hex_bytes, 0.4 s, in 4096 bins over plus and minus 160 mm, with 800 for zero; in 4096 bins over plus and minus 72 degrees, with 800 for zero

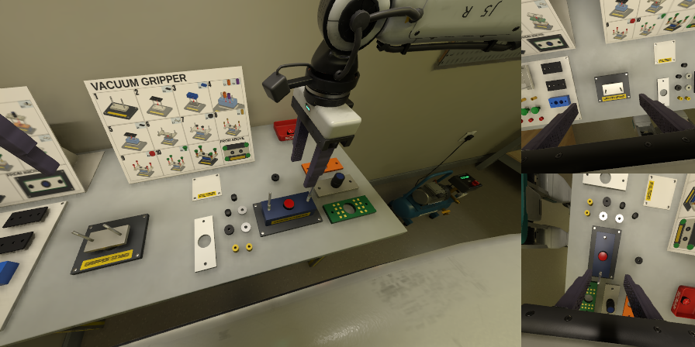R 95 295 253, -1 100 0, -24 0 97, 66. L -401 203 164, 0 100 0, 97 0 24, 128. Base. Head -14 51. Camera 1286, 0 78 63, 100 0 0

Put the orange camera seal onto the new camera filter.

42EAE68018008008007B5800800800800800800000800800800800800
